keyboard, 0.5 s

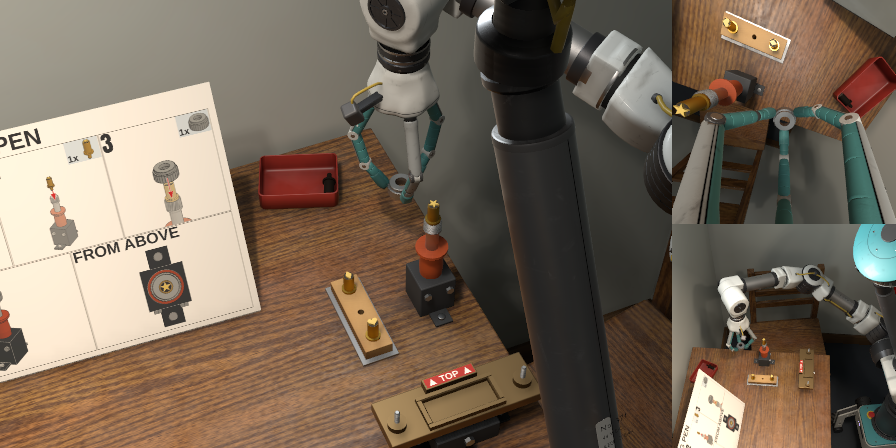R 47 1015 991, 0 100 0, -22 0 98, 29, tips 0 -20 199, 19 11 199, -18 11 199. Base. Camera 1134, -3 74 67, 100 4 0

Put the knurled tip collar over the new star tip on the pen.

> d23 r76 s63 q19 x15 middle 0 0 1
